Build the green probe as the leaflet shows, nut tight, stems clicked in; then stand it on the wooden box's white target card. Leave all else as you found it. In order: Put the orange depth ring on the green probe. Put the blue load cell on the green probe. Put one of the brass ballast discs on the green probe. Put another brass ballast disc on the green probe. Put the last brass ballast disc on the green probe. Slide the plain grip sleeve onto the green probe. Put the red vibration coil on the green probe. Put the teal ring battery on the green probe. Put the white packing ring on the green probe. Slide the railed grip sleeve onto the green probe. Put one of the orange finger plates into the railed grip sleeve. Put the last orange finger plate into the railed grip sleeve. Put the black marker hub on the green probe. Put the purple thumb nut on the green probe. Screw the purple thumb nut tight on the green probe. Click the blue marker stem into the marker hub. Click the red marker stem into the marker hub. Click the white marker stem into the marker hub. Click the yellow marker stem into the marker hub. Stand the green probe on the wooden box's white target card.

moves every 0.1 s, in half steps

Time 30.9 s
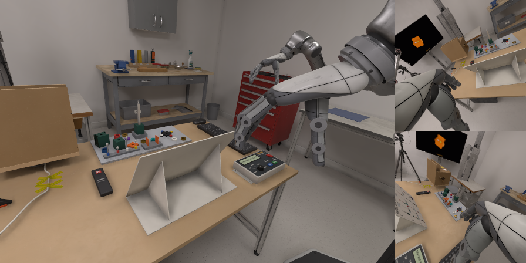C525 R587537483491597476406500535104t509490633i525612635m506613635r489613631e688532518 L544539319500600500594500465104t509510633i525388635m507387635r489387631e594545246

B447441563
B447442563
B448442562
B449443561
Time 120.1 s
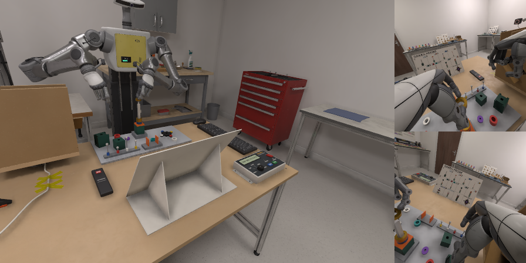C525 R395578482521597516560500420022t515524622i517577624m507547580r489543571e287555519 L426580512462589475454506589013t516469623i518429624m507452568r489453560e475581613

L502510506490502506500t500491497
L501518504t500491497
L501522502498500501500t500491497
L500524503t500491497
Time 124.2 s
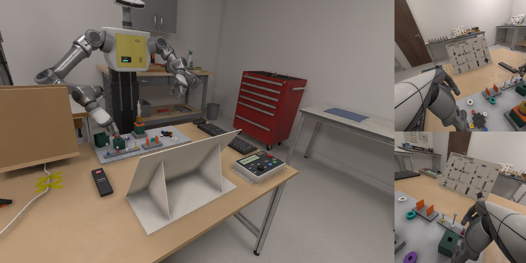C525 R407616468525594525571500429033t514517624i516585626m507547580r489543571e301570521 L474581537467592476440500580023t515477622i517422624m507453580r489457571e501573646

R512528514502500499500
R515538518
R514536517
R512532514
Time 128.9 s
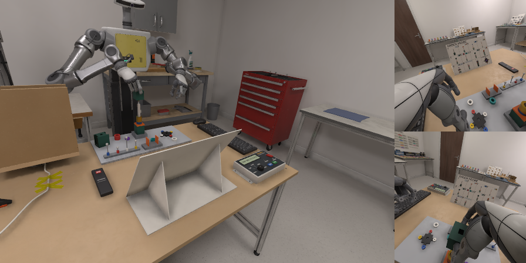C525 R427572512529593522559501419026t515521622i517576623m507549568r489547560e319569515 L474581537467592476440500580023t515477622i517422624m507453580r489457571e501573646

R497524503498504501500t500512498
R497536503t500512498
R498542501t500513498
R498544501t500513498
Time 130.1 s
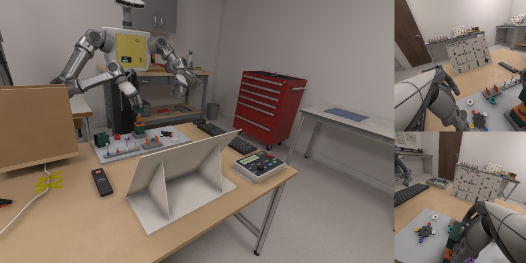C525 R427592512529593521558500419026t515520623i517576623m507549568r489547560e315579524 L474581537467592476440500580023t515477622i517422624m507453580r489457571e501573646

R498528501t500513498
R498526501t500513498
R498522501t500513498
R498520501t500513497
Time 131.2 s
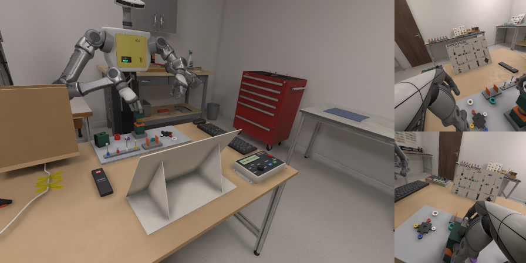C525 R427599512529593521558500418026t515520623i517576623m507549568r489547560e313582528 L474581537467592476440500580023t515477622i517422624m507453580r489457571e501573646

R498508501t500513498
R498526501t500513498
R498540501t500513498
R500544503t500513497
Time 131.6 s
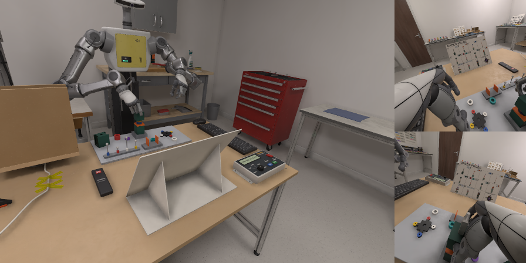C525 R427604512529593521558501419026t515520623i518576623m507549568r489547560e312584530 L474581537467592476440500580023t515477622i517422624m507453580r489457571e501573646

R500534503t500513497e496510511
R498518501t500513497e497502503
Rt500513498
R498498501t500513498
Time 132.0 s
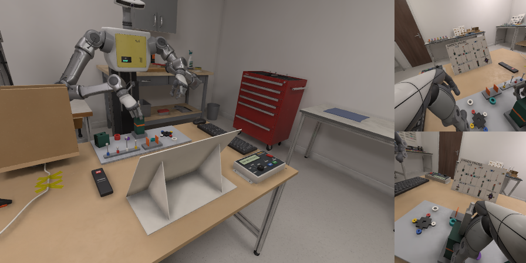C525 R427609512529593521558501419026t515520623i518576623m507549568r489547560e311585531 L474581537467592476440500580023t515477622i517422624m507453580r489457571e501573646

Rt500513498
Rt500507499i501494498
Rt500500499i500499500
R498496501t500499500i500501500
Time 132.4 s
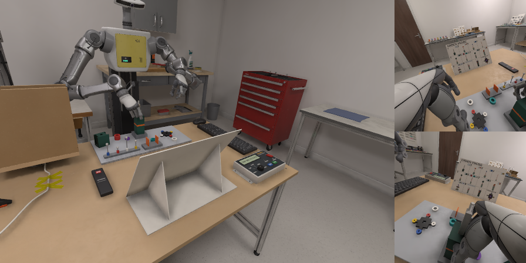C525 R427609512529593521558500418026t515520623i518576623m507549568r489547560e311585531 L474581537467592476440500580023t515477622i517422624m507453580r489457571e501573646

hold
Rt500499500i500501500
hold
Rt499495503i499505500m500500501r500500501
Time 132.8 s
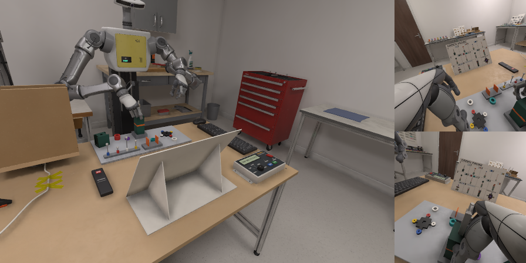C525 R427609512529593521558500418030t514518623i517578623m507549568r489547560e311585531 L474581537467592476440500580023t515477622i517422624m507453580r489457571e501573646

Rt499497503i499507503m500499505r500498505
Rm500500506r500499505
Rt500501500m500500506r500499506
Rt500502499m500500506r500499505
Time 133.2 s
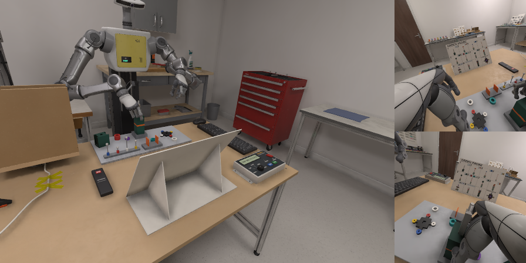C525 R427609512529593521558500418036t514515626i516585626m507549574r489546565e311585531 L474581537467592476440500580023t515477622i517422624m507453580r489457571e501573646

Rm500499505r500498505
R496496498m500499504r500498504
R491494495
R480490488
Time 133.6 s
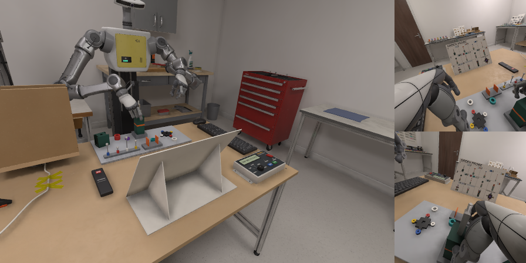C525 R426608511529593521558500418034t514516625i516585626m507547580r489543571e310584531 L474581537467591476440500580023t515477622i517422624m507453580r489457571e501573646

R468486480
R456486472500498500500
R446488464500494500500
R438506458500484500500
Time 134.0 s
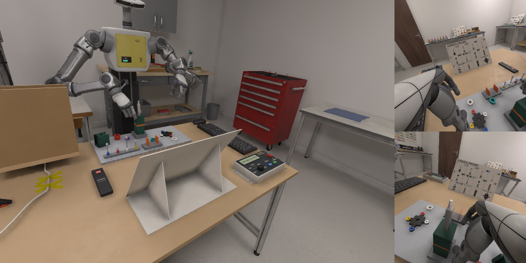C525 R419606507529593521559500419034t514516625i516585626m507547580r489543571e302579529 L474581537467591476440500580023t515477622i517422624m507453580r489457571e501573646

R433532454498474501500
R430552454498466501500
R430558454497464500500
R437552459499466498500
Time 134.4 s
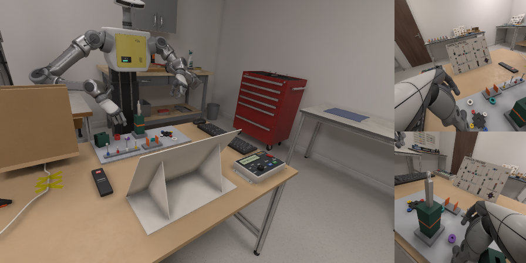C525 R406614498523594526573500432034t514516625i516585626m507547580r489543571e288568527 L473581537467591476440500580023t515477622i517422624m507453580r489457571e501573646

R449542467500474500500
R466526479500482500500 L500498503
R485512492e497478487
hold
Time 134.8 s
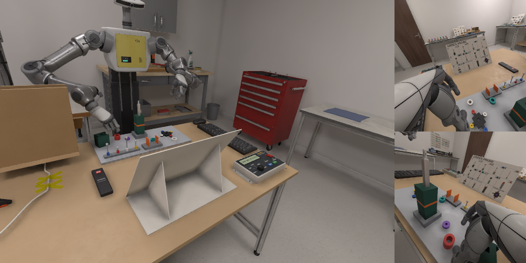C525 R396622491519594529584500446034t514516625i516585626m507547580r489543571e284559523 L473581537468592476440500580023t515477622i517422624m507453580r489457571e501573646

hold
R500498503
R502506506t501503498i500496498
R506520513t501504498i500495498
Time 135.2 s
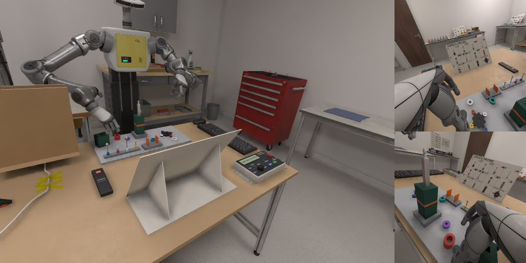C525 R396623492519594529584500445031t514518624i516583625m507547580r489543571e284559523 L473581537468592476440500580023t515477622i517422624m507453580r489457571e501573646

R511532519t501504498
R512536521i500497499
R511534517i500496500
R509532514t500502500
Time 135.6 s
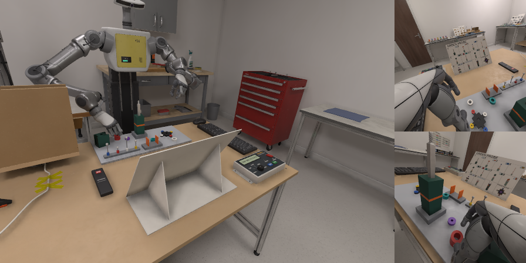C525 R399629495519594529584500445026t515521622i517579624m507547580r489543571e287565526 L473581537468592476440500580023t515477622i517422624m507453580r489457571e501573646

R504528507t500502500i500498500
R500528506t500502500
R500520503i500498499
Rt500502500i500501500
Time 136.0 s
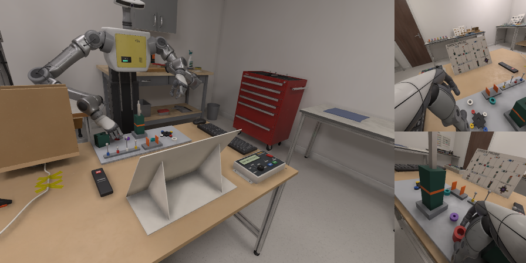C525 R399635496519594529584500445023t515523622i517576623m507547580r489543571e288569527 L473581537468592476440500580023t515477622i517422624m507453580r489457571e501573646

Ri500501500
R500496503i500501500
hold
Rt500503500i500496500
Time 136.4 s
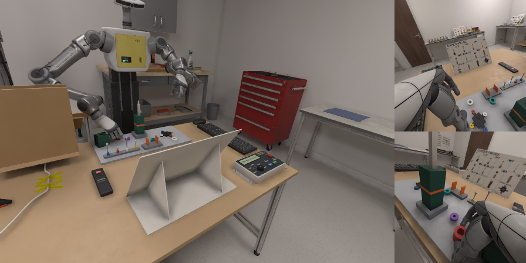C525 R399635496519594529584500445022t515524622i517577623m507547580r489543571e288569527 L473581537467592476440500580023t515477622i517422624m507453580r489457571e501573646

Rt501505500i501495500
Rt501505500
Rt501505500i501495500
Rt500501500i500498500
Rt500505498i500495498m500500499r500500499
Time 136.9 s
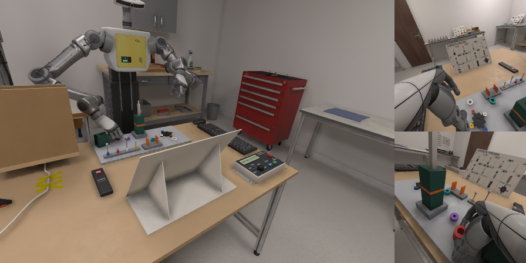C525 R399635496519594529584500445016t516528623i518573624m507547580r489543571e288569527 L473581537467592476440500580023t515477622i517422624m507453580r489457571e501573646

Rt501508497i501492496m500500496r500500497
Rt501510497i502490496
R500492503t501510498m500500497r500500497
R501480502t500510498i501491497m500500497r500500497
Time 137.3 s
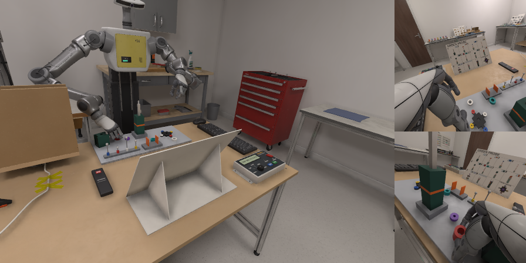C525 R399635496519594529584500445014t516529622i518572623m507547576r489543568e288569527 L473581537467592476440500580023t515477622i517422624m507453580r489457571e501573646

R503464503t501509498m500500497r500500497
R505446506t500509498m500500497r500500497
R515430511498502501500t500509498m500500497r500501497
R530414520500506500500t500509498m500500497r500501497
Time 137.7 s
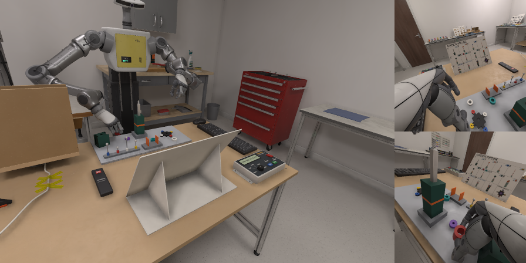C525 R400625497519594528583500445014t516529622i518572623m507547572r489544564e287565526 L473581537467592476440500580023t515477622i517422624m507453580r489457571e501573646

R540404526500508500500t500509498m500500497r500501497
R546400530500508500500t500509498m500501497r500501498
R546398530500508500500t500509498
R546398530500508500500t500509498r500502499
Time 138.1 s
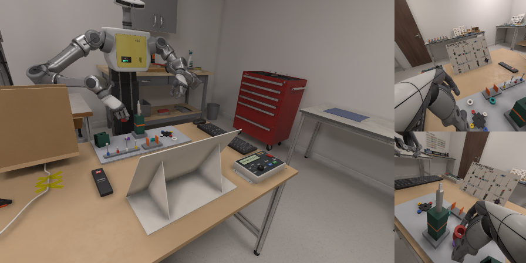C525 R409606502521594527580500440014t516529622i518572623m507548568r489545561e291564522 L473581537467592476440500580023t515477622i517422624m507453580r489457571e501573646

R546398530500508500500t500509498
R546398530500506500500t500509498
R546400530503506500500t500509498
R544402528503508500500t500509498
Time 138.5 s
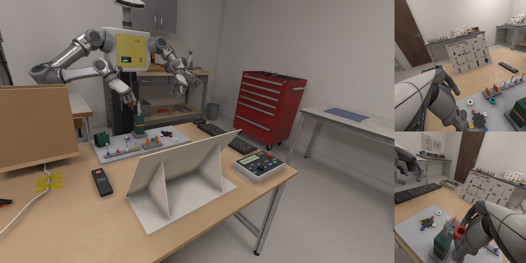C525 R418585507522594526576500435015t516529622i518572623m507548568r489547560e301561515 L473581537468592476440500580023t515477622i517422624m507453580r489457571e501573646

R542428528500508500500t500509497
R537474526500506500500t500509497
R527506519500504500500t500509498
R513510510t500509498
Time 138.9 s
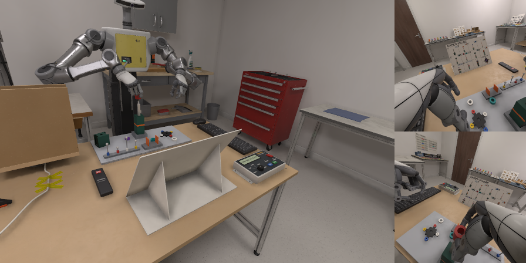C525 R426578512523594525573500432014t516529622i518572623m507548568r489547560e312561512 L474581537467592476440500580023t515477622i517422624m507453580r489457571e501573646

Rt500509498
Rt500509498
Rt500509498
Rt500509498
R500500503t500509498
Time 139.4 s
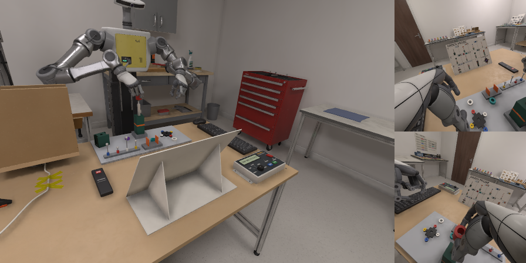C525 R427578512524594525573500432014t516529622i518572623m507548568r489547560e312562512 L473581537467592476440500580023t515477622i517422624m507453580r489457571e501573646

R495508504t500509498
R494518505t500509498
R495524504t500509497
R497524503t500509497
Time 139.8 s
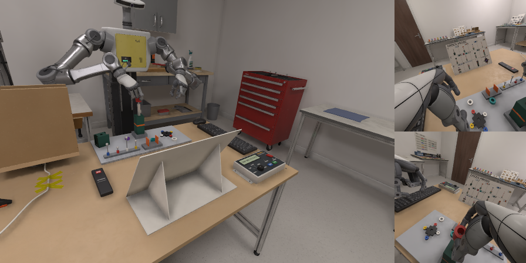C525 R426582513524594525573500432014t516529622i518572623m507548568r489547560e311564513 L473581537467592476440500580023t515477622i517422624m507453580r489457571e501573646

R498524501t500509498
R500524503t500509498
R500526503t500509498
R500532503t500509498
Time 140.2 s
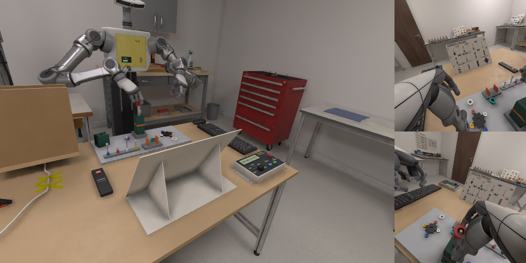C525 R426588513524594525573500432014t516529622i518572623m507548568r489547560e310567515 L474581537467592476440500580023t515477622i517422624m507453580r489457571e501573646

R498544501t500509498
R498556501t500509498
R500560503t500509498
R498554501t500509498
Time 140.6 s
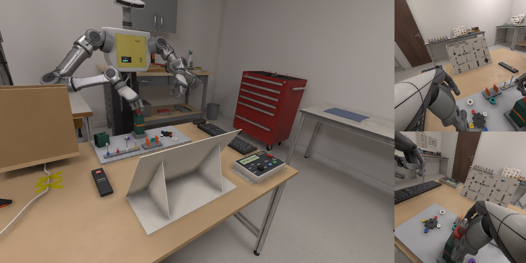C525 R426599513524594525573500432015t516529622i518572623m507548568r489547560e309572520 L473581537467592476440500580023t515477622i517422624m507453580r489457571e501573646

R498534501t500509498
Rt500509497
R500500503499500498500t500509497
Rt500509498
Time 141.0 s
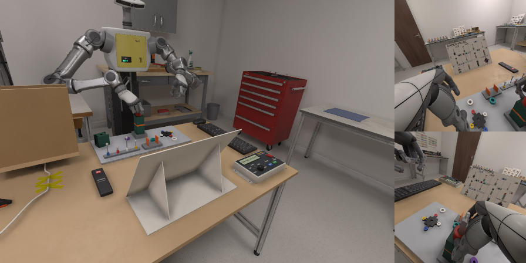C525 R426602513524594525573500432014t516529622i518572623m507548568r489547560e308574522 L473581537467592476440500580023t515477622i517422624m507453580r489457571e501573646

Rt500509498
Rt500507499i501493498 L498500501t500499500i500501500
R498496501t500502499i500498499 L496506493502510496500
Rt500500499i500501500 L490514482504520492500
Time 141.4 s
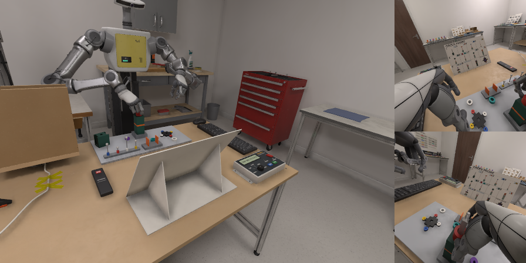C525 R426602513524594525573499432015t516529622i518572623m507548568r489547560e308574522 L473581536468592477442500582023t515476622i517423624m507453580r489457571e501573645

R500496500t500499500 L487520472507528489500
R500496500t500499500 L484526469507532486500
R496496498t500499500i500501500 L483528467506536485500
R489494493t500497500i500503500 L481530469506538485500
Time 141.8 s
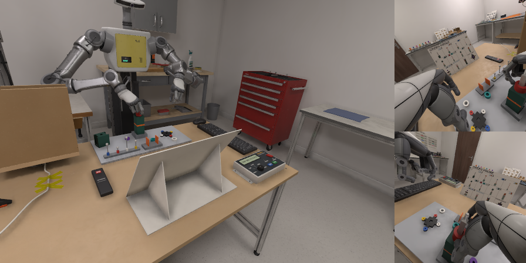C525 R426602512524594525573499432018t516527622i518574623m507548568r489547560e308574522 L470588530474596490465500594022t515476622i517423624m507453580r489457571e503569639

R482492484t499496500e484480490 L480528467504538486500
R475488477t500497500m500499503r500499503 L482528466503538485500
R466480466i500501500m500499506r500498506 L482528466501536483500
R458470459500502500500i499501500m500500506r500497507 L480530467500536484500
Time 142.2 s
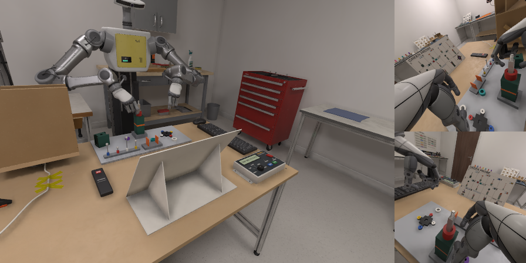C525 R421600507524594525573499432022t515524622i518577623m507547571r489545563e303569520 L467593523482598498487500599022t515476622i517423624m507453580r489457571e503565631

R449458452498506501500m500500507r500498507 L479528468500536484500
R444452445495510504500m500500506 L480528470499538483500
R438446442495512507500m500499505r500500503 L481528469497538484500
R438444442495514507500 L483530470496536485500
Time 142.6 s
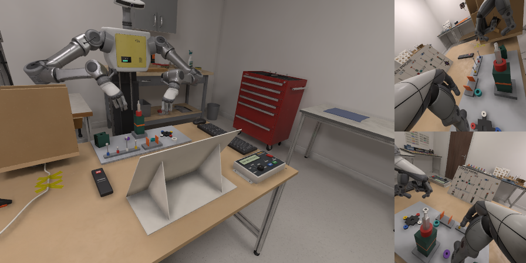C525 R408589494523595521568500427022t515524622i517577623m507547580r489543571e293559517 L463601516494600501518500598022t515476622i517423624m507453580r489457571e501561623

R440442444495514507500m500500501 L481528469496536485500
R442446447495514507500 L481530471494536484500
R451454455497512505500 L481528471493536485500
R465466467498508504500 L482530473491536486500
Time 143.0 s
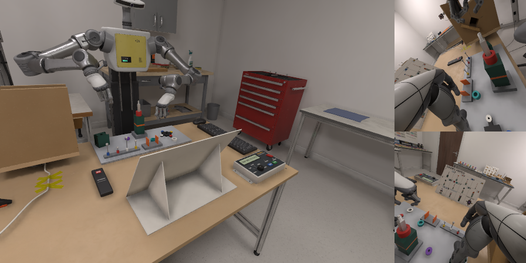C525 R397580483521596516561500421022t515524622i517577623m507547580r489543571e285547516 L460607509506600498542499591022t515476622i517423624m507453580r489457571e499559616

R480480483497504503500 L484528472491536486500
L484530472491538486500
L484530472488538486500
L482530473487536487500
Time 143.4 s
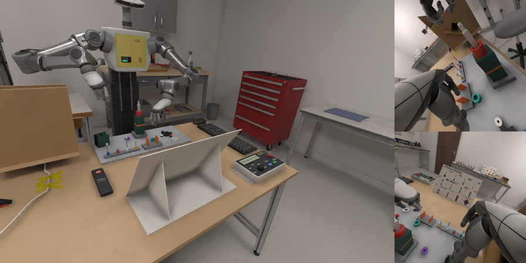C525 R395578482521597515560500420022t515524622i517577623m507547580r489543571e284545516 L457614502514598489565500576022t515476622i517423624m507453580r489457571e495557609

L482528473487536487500
L482530473488536489500
L485530473487536490500
L487528475488534492500
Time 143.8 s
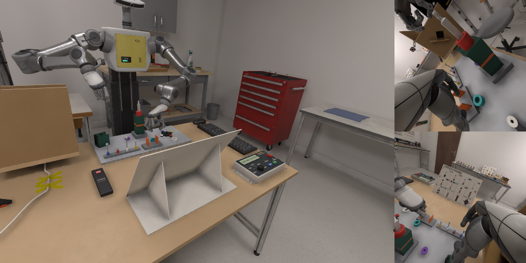C525 R395578482521597515560500420022t515524622i517577623m507547580r489543571e284545516 L454620495516596476582500557022t515476622i517423624m507453580r489457571e491556603

L489522481489530493500
L490516485491522495500
L495508494495512497500
L497500500
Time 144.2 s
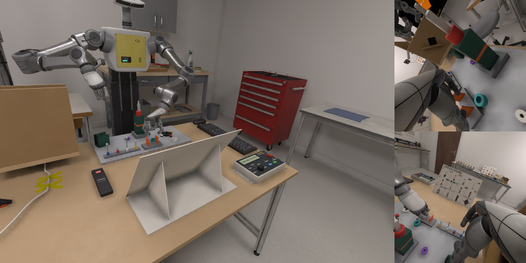C525 R395578482521597515560500420022t515524622i517577623m507547580r489543571e284545516 L452624492516594470589500545022t515476622i517423624m507453580r489457571e487555600

hold
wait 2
L496512511
L493528519
L491536523
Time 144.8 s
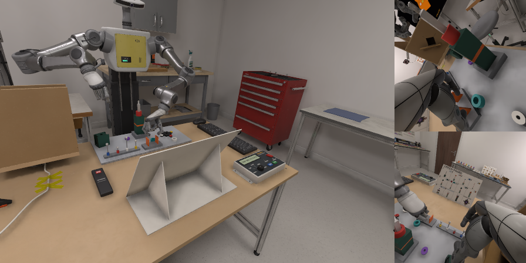C525 R395578482521597515560500420022t515524622i517577623m507547580r489543571e284545516 L451626494516594470589500546022t515476622i517423624m507453580r489457571e487557601

L492536522
L493534516
L495532512
L496528508e490508498
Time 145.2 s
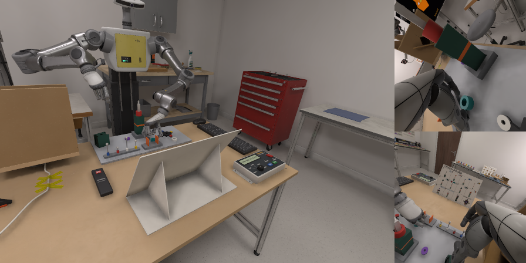C525 R395578482521597515560500420022t515524622i517577623m507547580r489543571e284545516 L450633496516594470589500546022t515476622i517423624m507453580r489457571e486562603

L500524506
L500512503
hold
hold
hold
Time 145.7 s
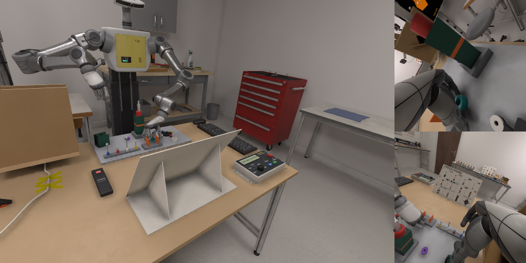C525 R395578482521597515560500420022t515524622i517577623m507547580r489543571e284545516 L450637497516594470589500546022t515476622i517423624m507453580r489457571e485562602

Lt500498500i500502500
Lt501495500i501505500
Lt501495500i501505500
Lt501495500i501505500
Lt500499500i500501500
